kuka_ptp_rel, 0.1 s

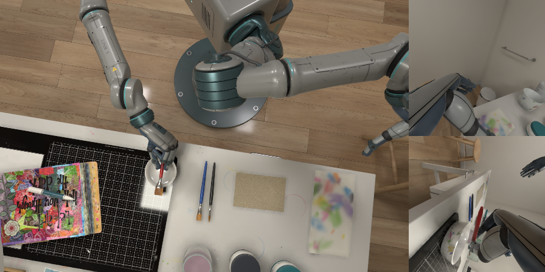R joints 94 2 90 85 101 29 86, 450 332 69, 57 65 -51, -75 66 0, 0, tips 15 40 121, 16 61 122, 7 33 73, -8 30 66, -17 31 59. L joints 135 12 -143 126 -119 92 136, -7 594 266, 60 47 -65, 66 -75 7, 93, tips 15 10 122, 21 -103 119, 4 -105 123, -13 -106 119, -28 -102 98. Torso joints 563. Camera 369 425 918, -8 -12 -99, -86 50 0

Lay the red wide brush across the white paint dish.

R: PTP_REL {A1 -0.43, A2 -0.03, A3 -0.33, A4 0.05, A5 -0.19, A6 -0.48, A7 0.03}
R: SET_thumb({thumb_x 0.0, thumb_y -1.0, thumb_z 1.0})
R: SET_index({index_x -0.1, index_y 1.9, index_z 1.0})
R: SET_middle({middle_x 0.0, middle_y 0.1, middle_z 1.7})
R: SET_ring({ring_x 0.1, ring_y 0.0, ring_z 2.0})
R: SET_little({little_x 0.2, little_y -0.1, little_z 1.1})
L: PTP_REL {A1 0.02, A2 -0.04, A3 -0.06, A4 0.02, A5 -0.05, A6 0.02, A7 -0.02}
